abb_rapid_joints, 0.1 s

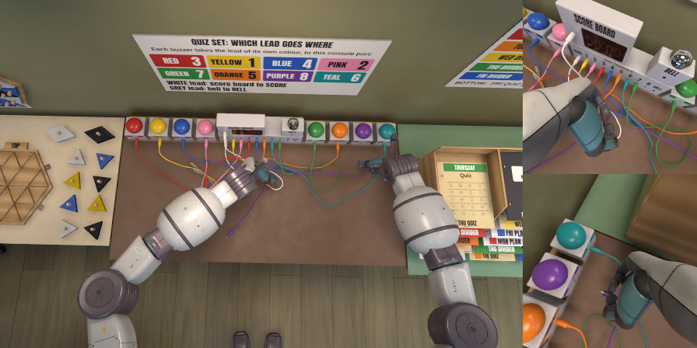R joints 100 40 -96 53 87 -65 114, 929 -393 63, 23 58 -78, -3 -80 -60, 0, tips 24 43 133, 28 68 136, 9 55 79. L joints 96 24 -88 73 69 -60 108, 876 -36 96, -7 -66 -75, -66 -53 53, 10, tips 24 -36 133, 26 -80 135, 9 -55 93. Torso joints 493. Base. Camera 627 -4 1236, 22 0 -98, 2 -100 1
T_ROB_R: MoveAbsJ [100.0,39.7,-95.6,52.8,87.0,-65.5,114.2], vmax, fine, tool0;
T_ROB_R: g_MoveTo 0.0;
T_ROB_R: Set_thumb [24.2,42.6,133.3];
T_ROB_R: Set_index [27.8,68.1,136.1];
T_ROB_R: Set_middle [8.9,55.4,79.0];
T_ROB_L: MoveAbsJ [95.9,23.8,-87.6,73.3,69.0,-60.0,108.0], vmax, fine, tool0;
T_ROB_L: g_MoveTo 10.4;
T_ROB_L: Set_thumb [24.3,-36.4,133.0];
T_ROB_L: Set_index [26.0,-79.8,135.2];
T_ROB_L: Set_middle [8.8,-54.6,92.6];
Set_torso [492.7];
Set_base [0.0,0.0,0.0];

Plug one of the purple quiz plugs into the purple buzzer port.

T_ROB_R: MoveAbsJ [99.1,37.6,-95.6,49.5,86.8,-66.3,113.5], vmax, fine, tool0;
T_ROB_R: Set_thumb [25.2,50.6,129.3];
T_ROB_R: Set_index [28.8,61.1,132.1];
T_ROB_R: Set_middle [9.0,55.4,79.2];
T_ROB_L: MoveAbsJ [96.0,23.9,-87.6,73.5,68.9,-60.1,108.1], vmax, fine, tool0;
T_ROB_L: g_MoveTo 10.9;
T_ROB_L: Set_thumb [24.0,-35.6,133.0];
T_ROB_L: Set_index [25.5,-80.0,135.7];
T_ROB_L: Set_middle [8.8,-54.6,92.7];
Set_base [0.1,0.0,0.0];
